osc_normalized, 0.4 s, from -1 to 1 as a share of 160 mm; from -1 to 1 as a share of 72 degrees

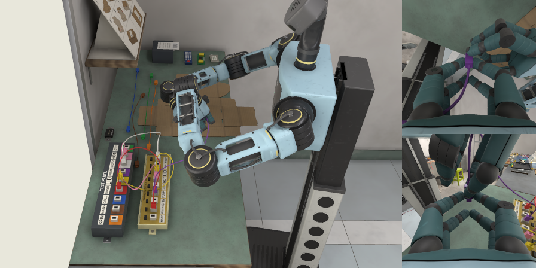R 378 -11 177, -67 72 -21, 73 68 0, 13, tips 19 -14 131, 19 15 131, -19 8 128, -19 -7 128. L 356 -10 216, -26 -34 -91, 67 -73 8, 5, tips 19 11 130, 19 -11 130, -19 -5 128, -19 5 128. Base. Camera 210 1192 1173, 10 -76 -64, -99 -16 4

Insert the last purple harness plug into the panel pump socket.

[0.131, -0.257, 0.043, -0.028, -0.119, 0.029, 0.52, 0.001, -0.045, 0.001, 0.000, 0.040, 0.003, 0.000, 0.077, 0.015, 0.000, -0.081, 0.015, 0.015, 0.011, -0.003, 0.007, 0.000, 0.021, 1.00, 0.000, -0.037, -0.034, 0.000, 0.040, -0.061, 0.000, 0.048, -0.057, 0.000, -0.042, -0.057, 0.000, 0.000, 0.000]
